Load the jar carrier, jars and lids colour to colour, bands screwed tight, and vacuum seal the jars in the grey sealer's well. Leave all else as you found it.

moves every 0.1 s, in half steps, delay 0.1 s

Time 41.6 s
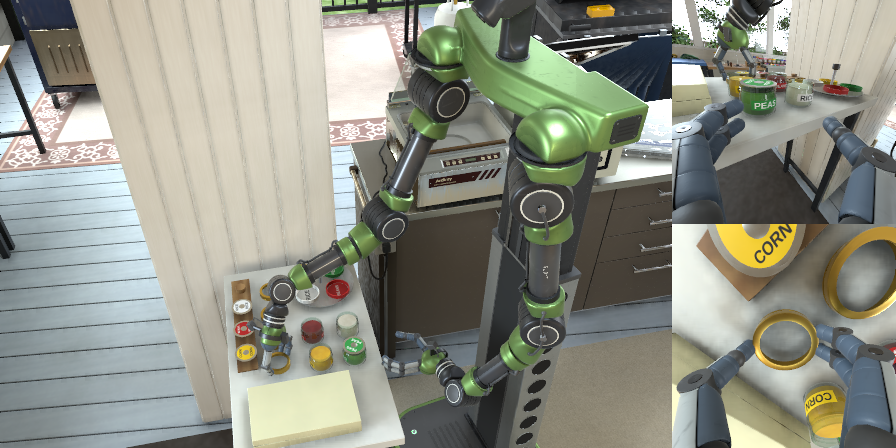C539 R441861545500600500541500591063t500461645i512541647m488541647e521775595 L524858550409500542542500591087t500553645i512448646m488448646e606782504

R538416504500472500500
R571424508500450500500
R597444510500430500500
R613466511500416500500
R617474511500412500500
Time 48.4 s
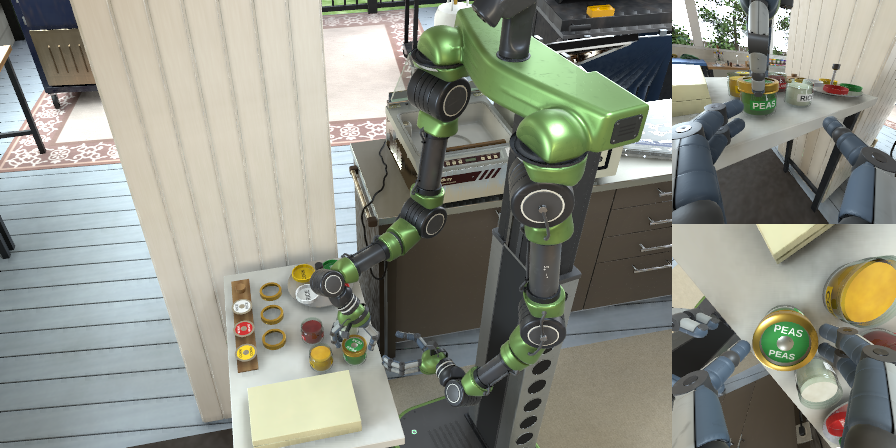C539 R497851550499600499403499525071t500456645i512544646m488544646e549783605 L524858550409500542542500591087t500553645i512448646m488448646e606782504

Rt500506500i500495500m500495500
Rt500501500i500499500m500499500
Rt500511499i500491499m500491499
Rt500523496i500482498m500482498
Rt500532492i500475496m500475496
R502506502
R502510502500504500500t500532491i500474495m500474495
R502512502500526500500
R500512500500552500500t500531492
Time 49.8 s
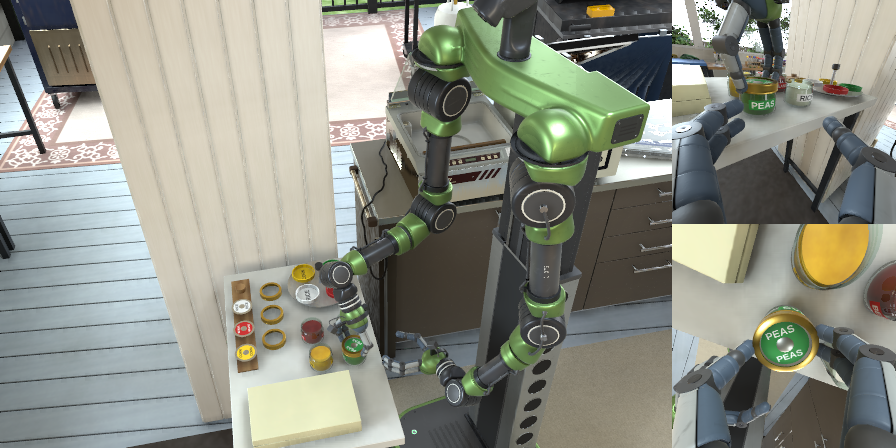C539 R496852550498600501442498581063t500461644i512541646m488541646e556783611 L524858550409500542542500591087t500553645i512448646m488448646e606782504

R502512502498618500500
R502512504498618500500
R502512504498616500500
R502512502498604500500
R502512502498586502500
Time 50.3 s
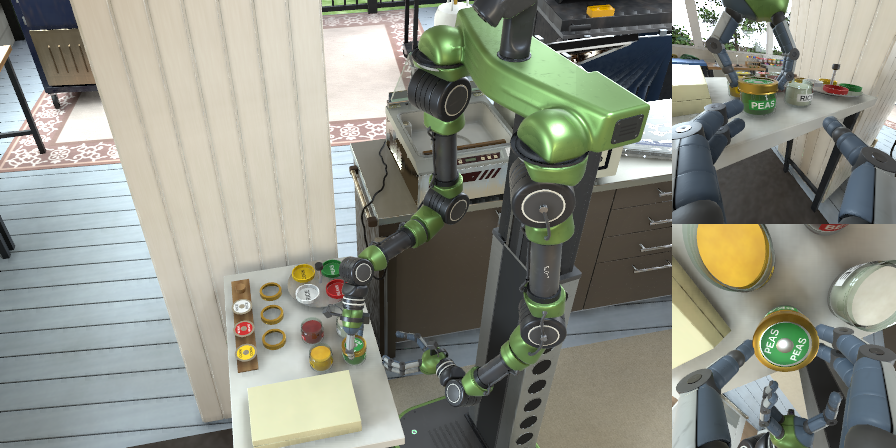C539 R496852550500600502528498596063t500461644i512541646m488541646e566782619 L524858550409500542542500591087t500553645i512448646m488448646e606782504

R502512500498554502500
hold
hold
hold
R502512500500502500500
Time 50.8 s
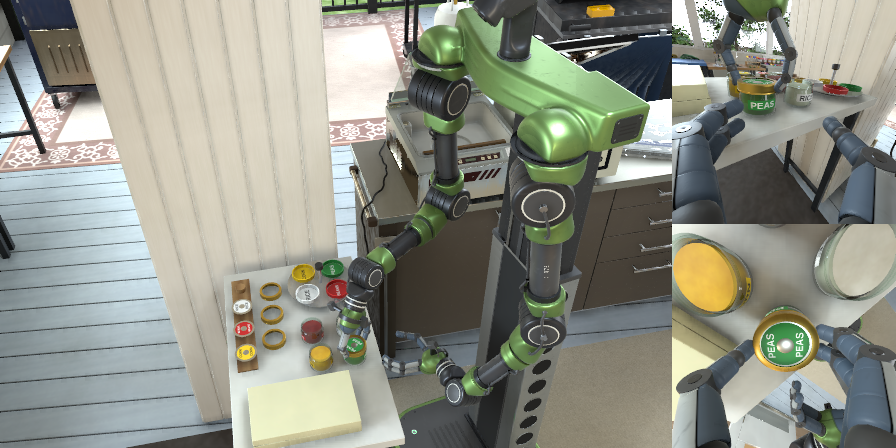C539 R496852550499600501556499583063t500461644i512541646m488541646e568782622 L525858550409500542542500591087t500553645i512448646m488448646e606782504

hold
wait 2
R502508502t500524495i500480497m500480497
R502504502t500508499i500493500m500493500
R502502502t500499500i500501500m500501500
R502502500500496500500t500498500i500502500m500502500
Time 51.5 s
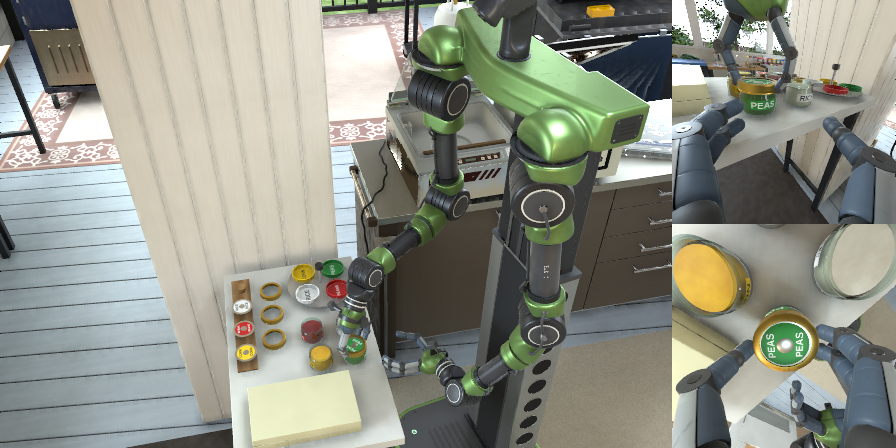C539 R496852550499600502556499583064t500460644i512542646m488541646e568782622 L524858550409500542542500591087t500553645i512448646m488448646e606782504

R504502500500474500500t500497500i500503500m500503500
R504502502500448500500t500497500i500504500m500504500
R502502502500418500500t500492500i500506500m500506500
R502502500498398500500t500493501i500503500m500503500
R500502498498386500500t500496501
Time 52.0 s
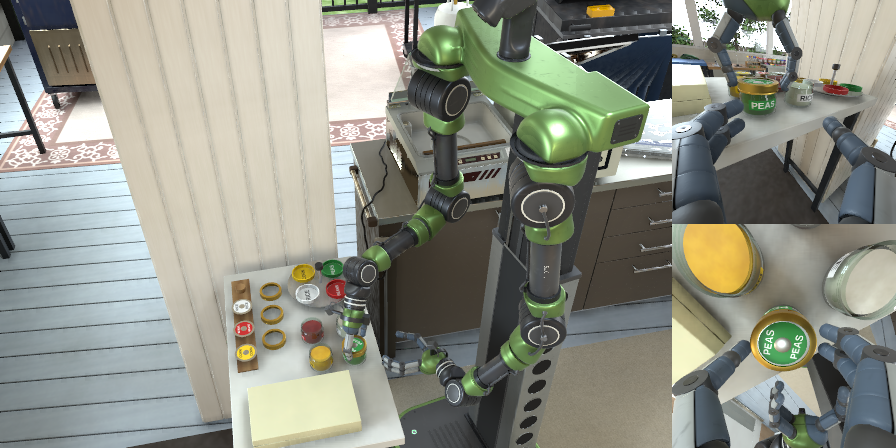C539 R497852550499600502524498597077t500453645i512547646m488547646e568782620 L524858550409500542542500591087t500553645i512448646m488448646e606782504

R500500498498384500500
R500500500498384500500
R502500500498384500500
R502502502500382500500
R502502502500384500500
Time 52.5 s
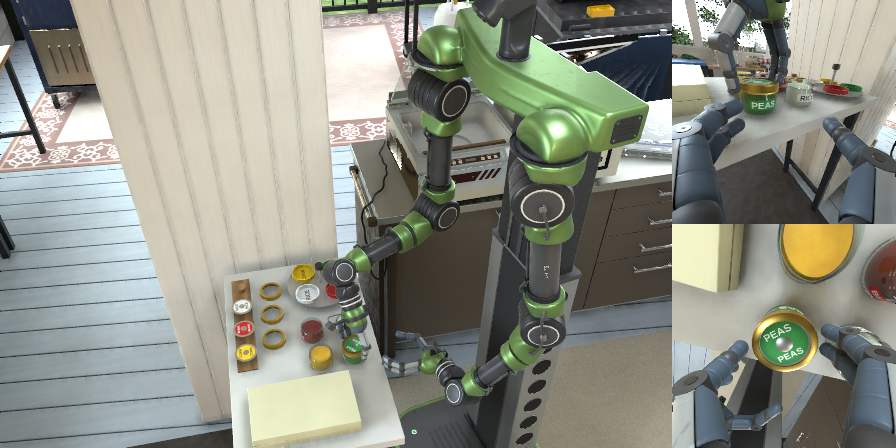C539 R497852550498600499439499580080t500451645i512548646m488547646e559783612 L524858550409500542542500591087t500553645i512448646m488448646e606782504

R502502502500396500500
R502502500500416500500
R502502500502448498500
R502500500502476498500
hold
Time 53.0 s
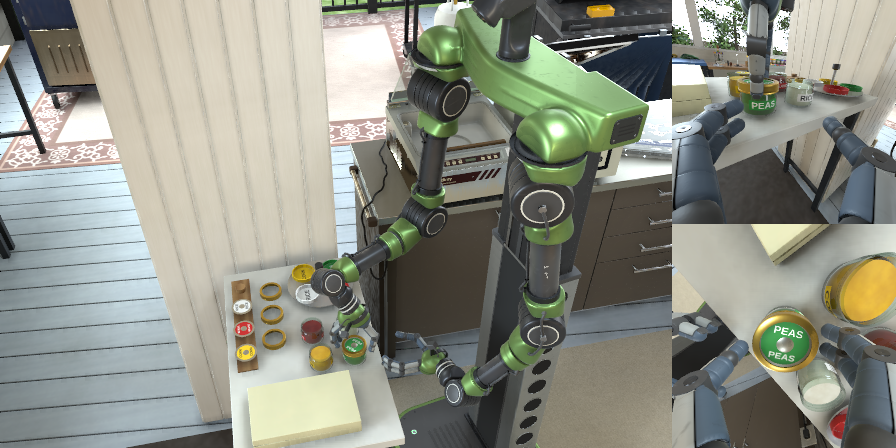C539 R497852550499600498404500526080t500451645i512548646m488547646e550783606 L524858550409500542542500591087t500553645i512448646m488448646e606782504

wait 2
Rt500504500i500495500m500495500
Rt500505500i500494500
Rt500505500m500494500
Rt500505500i500494500m500495500
Rt500505500i500495500m500495500
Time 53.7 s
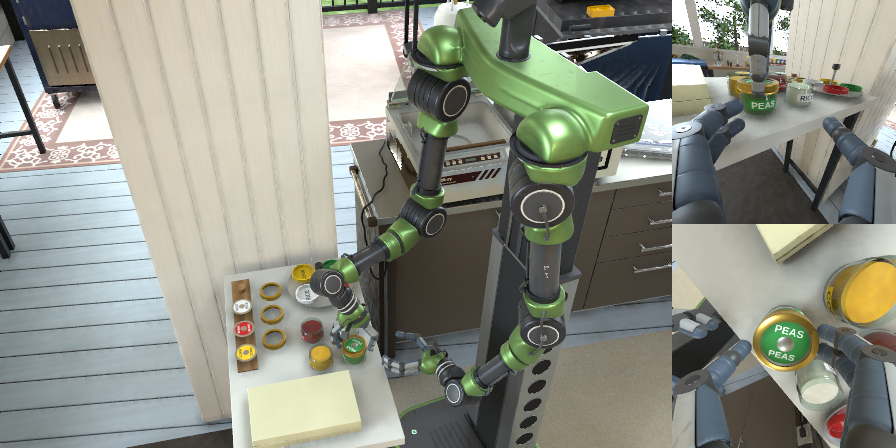C539 R497852550499600498403500525071t500455645i512543646m488543646e549783605 L524858550409500542542500591087t500553645i512448646m488448646e606782504

Rt500505500i500495500m500501500
Rt500506500m500496500
Rt500518497i500487499m500486499
Rt500529493i500478496m500476496
Rt500531491i500475495m500475495
Rt500532492i500473495m500473495
R502506502t500531492
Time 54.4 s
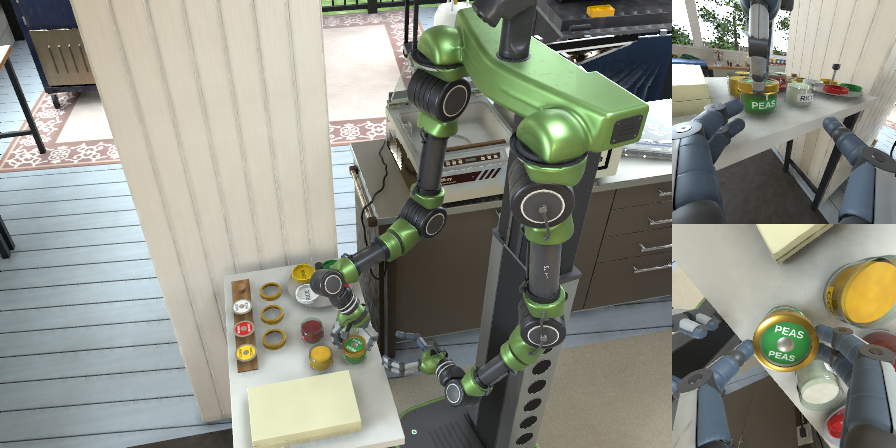C539 R497852550499600498403500525063t500461645i512541646m488541646e549783605 L524858550409500542542500591087t500553645i512448646m488448646e606782504

R502512502500504502500
R502512502500526502500
R500514500500552500500
R500514502498582498500
R500514502498602500500
R500512502498614500500
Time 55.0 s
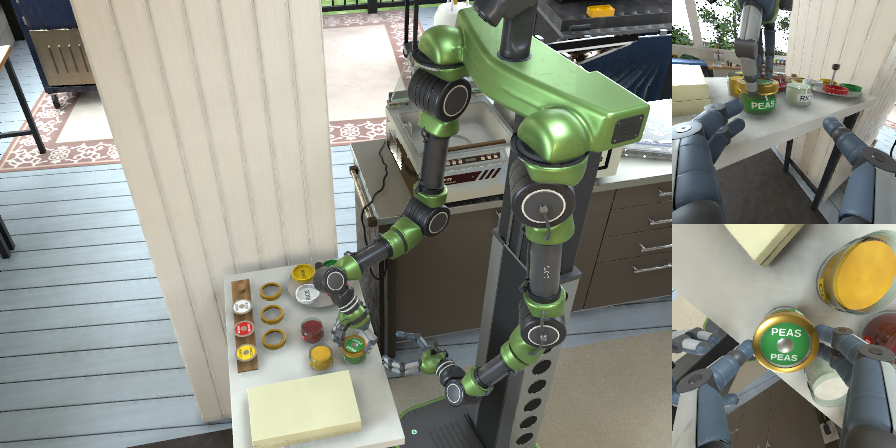C539 R497852550498600499413499550063t500461645i512540646m488541646e552783608 L525858550409500542542500591087t500553645i512448646m488448646e606782504

R502512502498618498500
R502512502498618498500
R502514502498618500500
R502514502498618500500
R502512502496616500500
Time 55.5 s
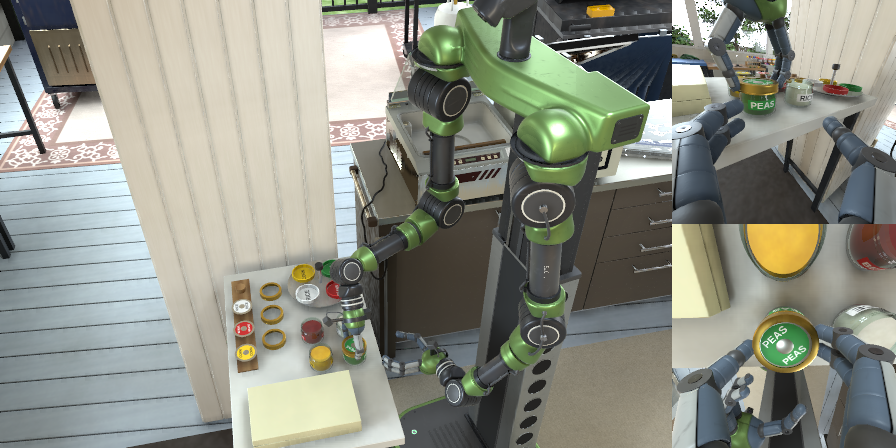C539 R496852550498600501484499599063t500461645i512540646m488541646e564783616 L524858550409500542542500591087t500553645i512448646m488448646e606782504

R502512502496604500500
R502512500496586502500
R502512500496554502500
R502512500498526502500
hold
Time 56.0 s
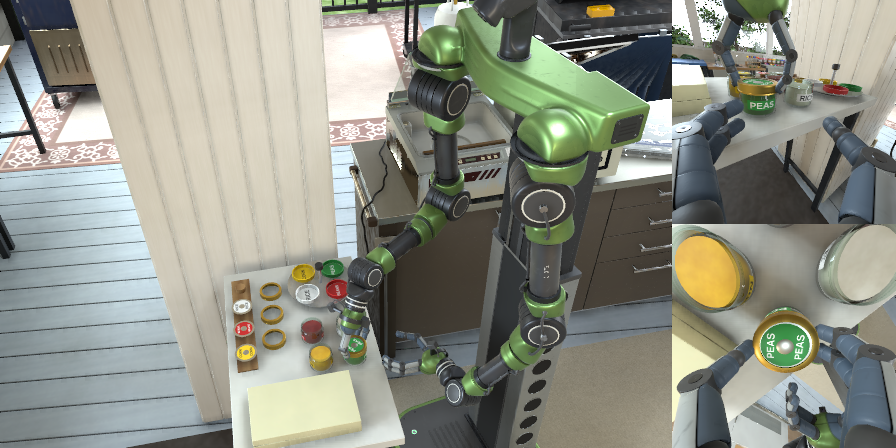C539 R496852550498600501553500585063t500461645i512540646m488541646e568782622 L524858550409500542542500591087t500553645i512448646m488448646e606782504

hold
hold
R502492502
R504476504498494500500
R506470506498472500500
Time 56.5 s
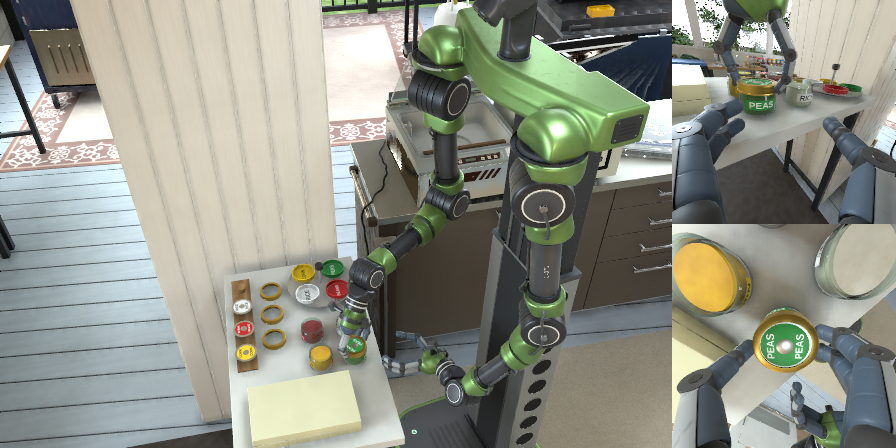C539 R496852550498600502556499583063t500461645i512540646m488541646e568782622 L524858550409500542542500591087t500553645i512448646m488448646e606782504

R511474509498450500500
R513484513500432500500
R515492513500424500500
R515498513500420500500
R515500513500420500500
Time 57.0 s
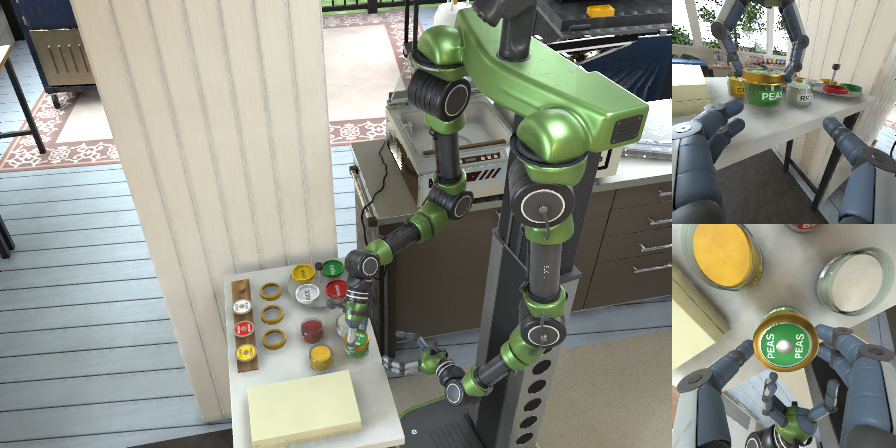C539 R498847552498600501522499598063t500461645i512540646m488541646e570781622 L524858550409500542542500591087t500553645i512448646m488448646e606782504

R513500513500420498500
R515502513500420498500
R515502513500420498500
R515500513500420498500 L500502500
R515500515502420498500 L492502504
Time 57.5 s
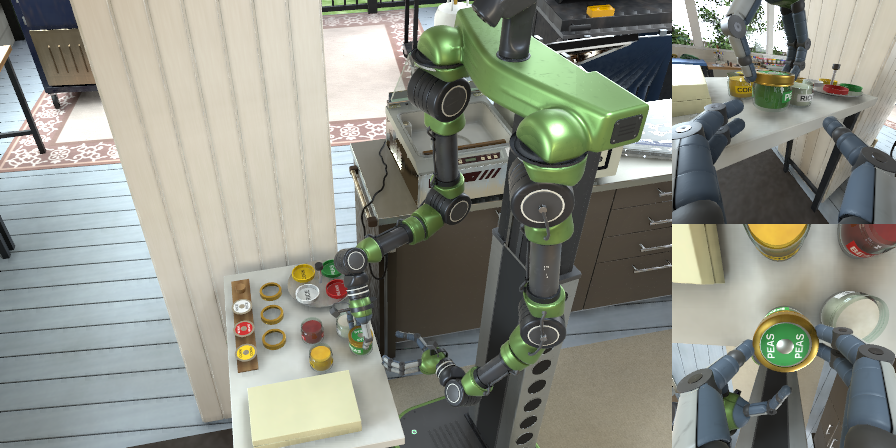C539 R501847555498600500461500592063t500461645i512540646m488541646e567782618 L524858550409500542542500591087t500553645i512448646m488448646e606782504

R515500513502420500500 L481502511
R515500513500422500500 L459504520
R513502513500428498500 L442504529
R511502511500444498500 L430502534
R508502508502462498500 L432502534
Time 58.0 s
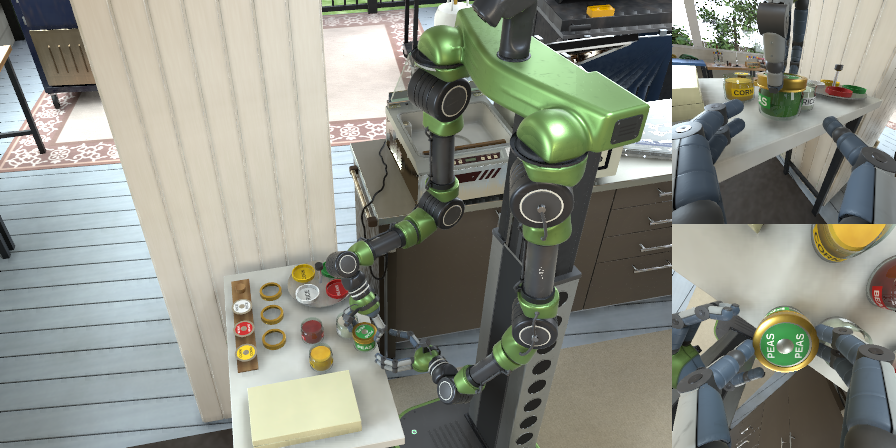C539 R505847558499600499415500553063t500461645i512540646m488541646e562783614 L518858553409500542542500591087t500553645i512448646m488448646e601783504

R504500504502480500500 L446502529
R504500502502490500500 L461504520
L481504511
hold
R502500500 L500502502
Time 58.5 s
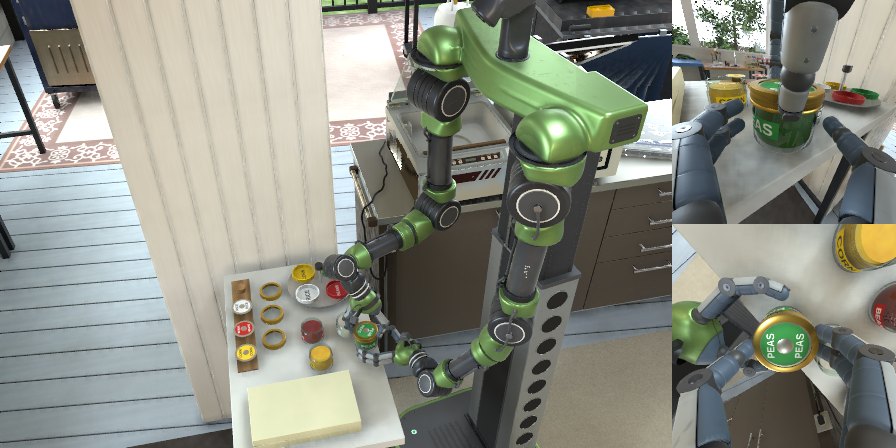C539 R505847559500600500407500537063t500461645i512540646m488541646e560783613 L506858558409500542542500591087t500553645i512448646m488448646e589783507

hold
hold
Lt500495500i500505500m500505500
hold
Lt500495500i500506500m500506500
